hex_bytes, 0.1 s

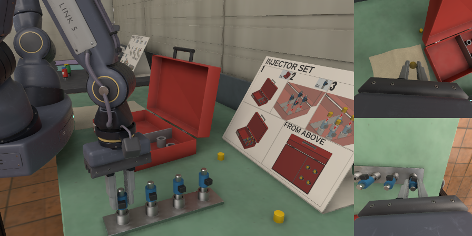R -110 324 465, -1 100 0, -85 -1 -52, 21. L -232 197 1125, 50 87 3, 7 0 -100, 18. Base. Camera 382, 0 33 94, 100 1 0

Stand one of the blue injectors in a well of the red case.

8008007E6800800800E6E800800800800800800E90800800800
